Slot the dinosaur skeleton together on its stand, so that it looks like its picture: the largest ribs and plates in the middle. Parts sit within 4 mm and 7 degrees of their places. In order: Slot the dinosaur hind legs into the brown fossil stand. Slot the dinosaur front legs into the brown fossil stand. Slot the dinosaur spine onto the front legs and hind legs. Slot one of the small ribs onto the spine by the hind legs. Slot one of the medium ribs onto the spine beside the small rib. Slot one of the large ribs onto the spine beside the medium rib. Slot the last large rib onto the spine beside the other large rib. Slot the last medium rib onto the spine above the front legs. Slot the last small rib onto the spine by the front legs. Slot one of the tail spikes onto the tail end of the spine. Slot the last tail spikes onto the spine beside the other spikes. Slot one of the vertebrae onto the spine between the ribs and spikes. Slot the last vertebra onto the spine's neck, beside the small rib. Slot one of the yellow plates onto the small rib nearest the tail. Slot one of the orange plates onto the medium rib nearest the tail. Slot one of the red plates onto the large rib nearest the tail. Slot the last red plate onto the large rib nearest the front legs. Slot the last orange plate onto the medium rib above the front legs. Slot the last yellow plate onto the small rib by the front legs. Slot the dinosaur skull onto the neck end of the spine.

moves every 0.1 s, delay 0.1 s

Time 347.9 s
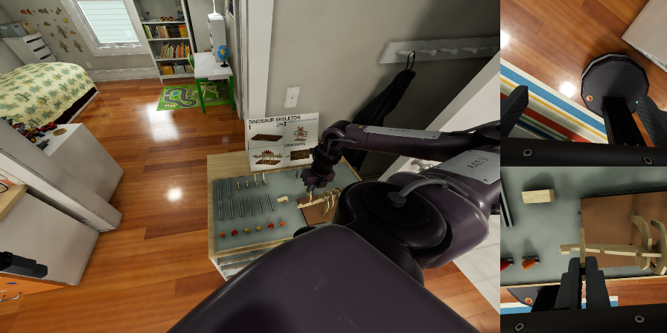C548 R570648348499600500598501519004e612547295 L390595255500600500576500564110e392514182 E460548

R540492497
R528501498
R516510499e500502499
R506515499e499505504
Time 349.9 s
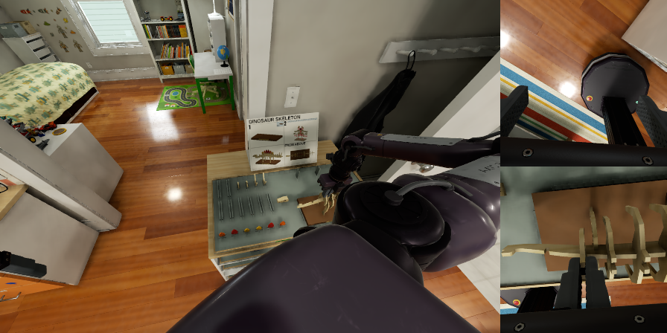C548 R583657347500600500598500518004e613546293 L390594255500600500576500564110e392514182 E460548

R499506498
R500505498
R500503499
R500502499
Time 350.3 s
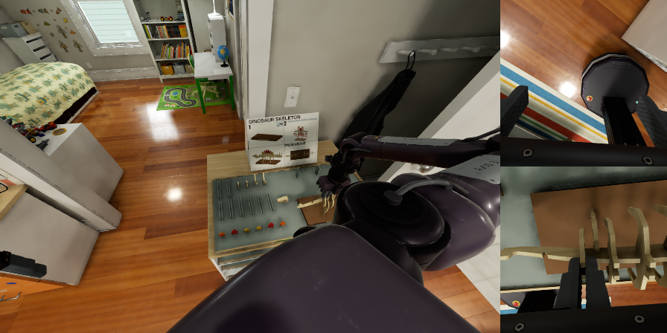C548 R583659347500600500598500518004e612547294 L390594255500600500576500564110e392514182 E460548

hold
hold
hold
R500499499500500500511
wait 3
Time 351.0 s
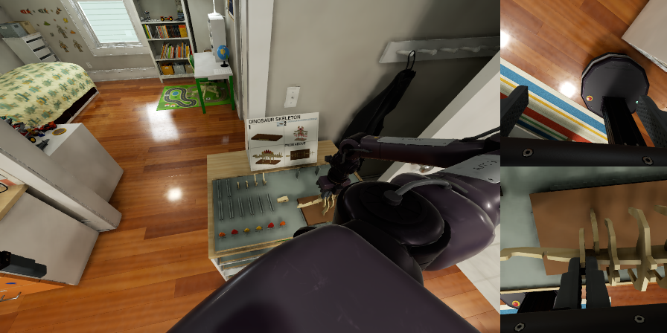C548 R583659347500600500598500518004e612547294 L390594255500600500576500564110e392514182 E460548

hold
hold
R500498498
R500491498
R500483499500500500505
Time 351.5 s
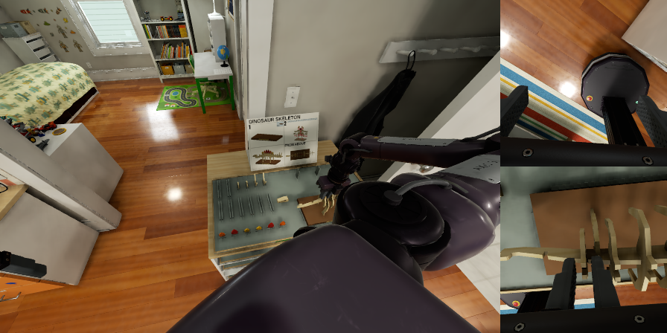C548 R583658347500600500598500518015e613546293 L390594255500600500576500564110e392514181 E460548

R498479500
R494481502
R484489508
R473498515
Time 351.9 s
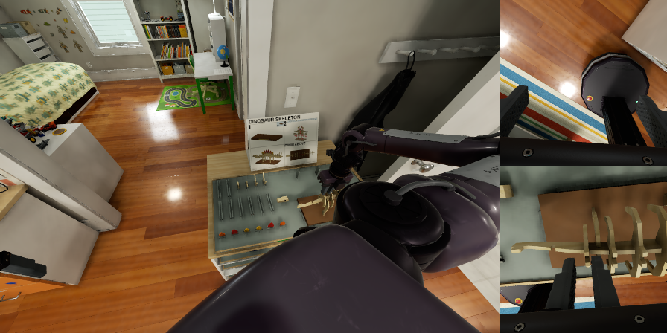C548 R579651349500600500598500518020e612546294 L390594255500600500576500564110e392514182 E460548

R465505521
R460509524
R458510524
R458510524
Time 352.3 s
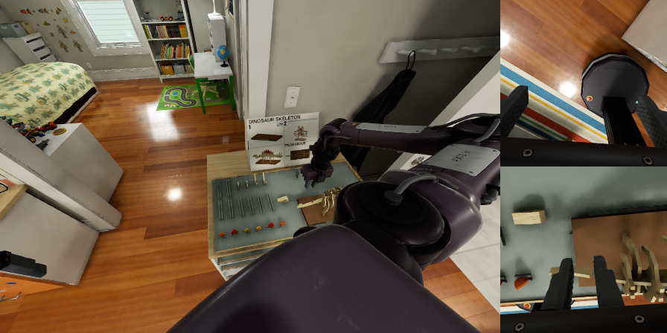C548 R563655359500600499598500518020e605550309 L390595255500600500576500564110e393514181 E460548

R458510523
R458510523
R458510524
R458509524e462509533
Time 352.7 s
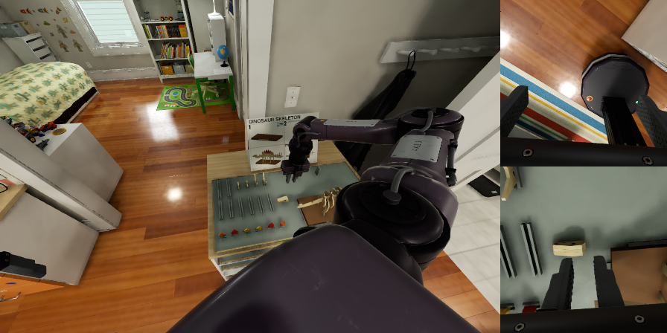C548 R544660370500600499598500518020e592556325 L390594255500600500576500564110e393514181 E460548

R459510524501499500500
R459510525
R464515520
R469519517
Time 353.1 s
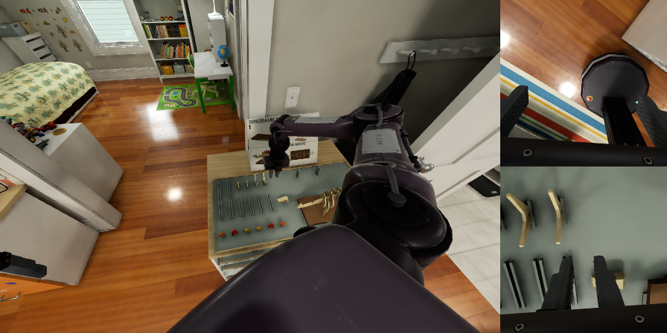C548 R527665381500600500598500518020e574561336 L390595255500600500576500564110e393514181 E460548

R482519510
R493516503
R499509500
hold
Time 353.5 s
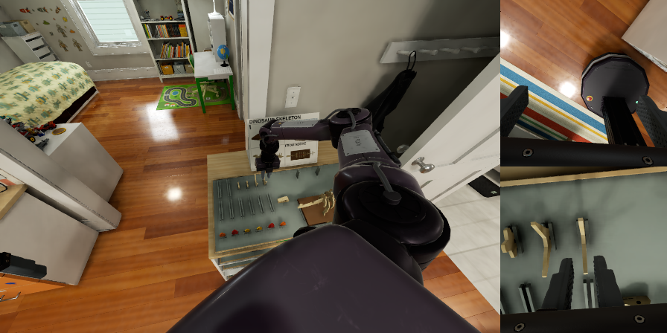C548 R522673384500600500598500518020e567565338 L390595255500600500576500564110e393514181 E460548

hold
hold
R500506499
R500513498
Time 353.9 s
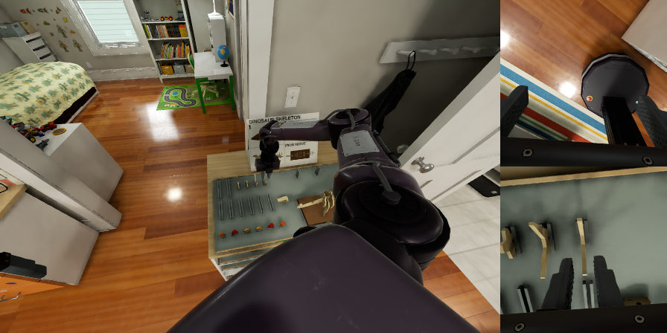C548 R522674384500600500598500518020e566565338 L390595255500600500576500564110e393514181 E460548

R500516497
R500515498
R501514499
R501512499
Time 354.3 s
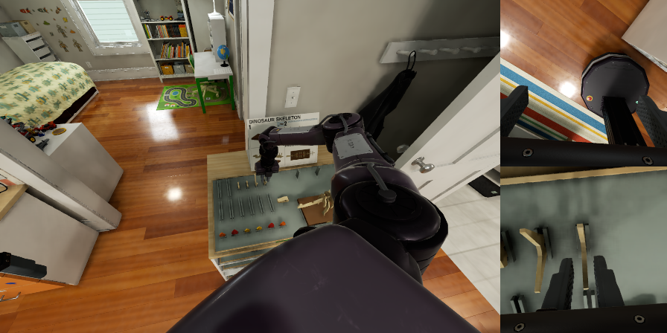C548 R522681384500600500598500518020e563569338 L390595255500600500576500564110e393514181 E460548

R500507499
hold
hold
R500498499500500500480
hold
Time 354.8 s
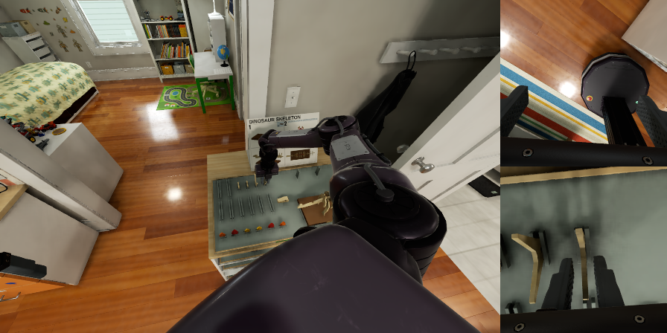C548 R522683384500600500598500518020e563570338 L390595255500600500576500564110e393514181 E460548

hold
hold
hold
hold
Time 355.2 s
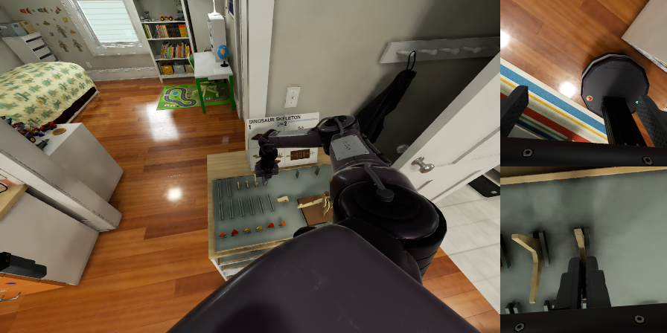C548 R521683384500600500598500518004e562570339 L390595255500600500576500564110e393514181 E460548

R500498498
R501490498
R502480498e505487501
R509469497e514483499
R517462495
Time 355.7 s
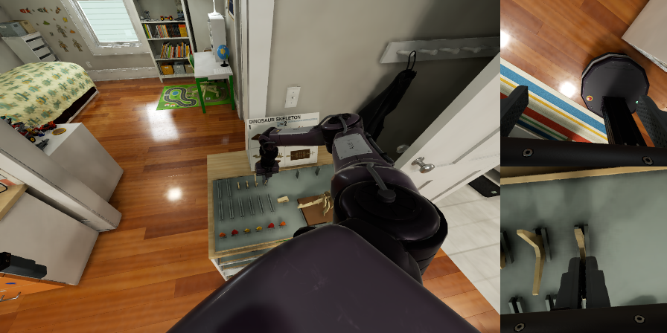C548 R522678383500600500598500518004e567565338 L390595255500600500576500564110e393514181 E460548

R530464491
R540468490
R547475489
R549480488
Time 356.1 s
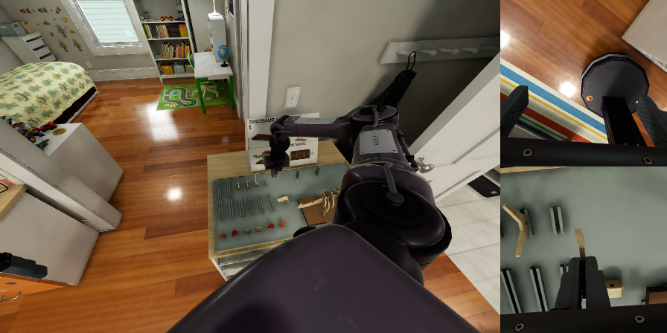C548 R537663381500600500598500518004e584558331 L390595255500600500576500564110e393514181 E460548

R549483488
R549484487
R549484487
R550484488
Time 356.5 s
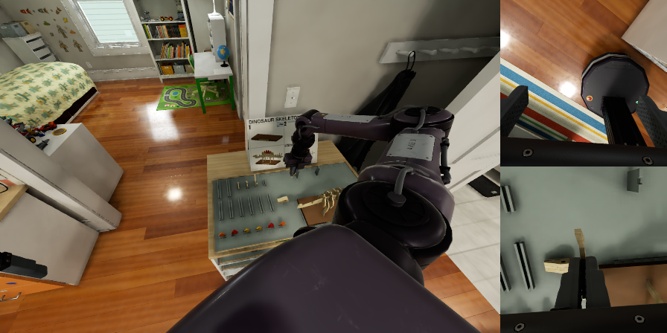C548 R555656376500600500598500518004e595555322 L390595255500600500576500564110e393514181 E460548

R550484487
R550485487e521497473
R550485488
R550484488
